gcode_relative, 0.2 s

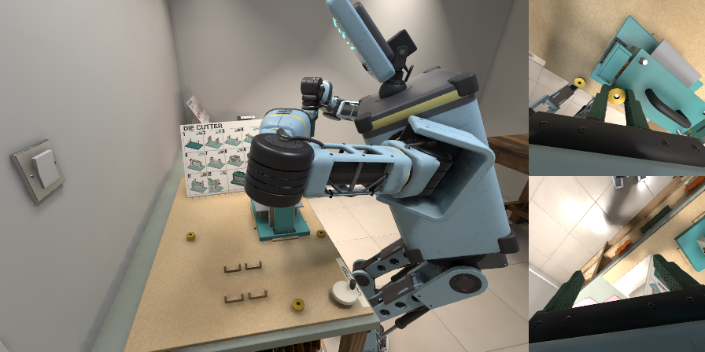R 383 -202 1042, 0 0 -100, 0 100 0, 110. L 357 178 980, 1 0 -100, 80 -60 0, 25. Base. Camera 188 816 1359, 33 -84 -43, -93 -36 -3

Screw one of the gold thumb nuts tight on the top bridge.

T2 G91 G1 X-0.6 Y-0.1 Z-0.1 A0.3 B0.1 C-25.8 S13.8
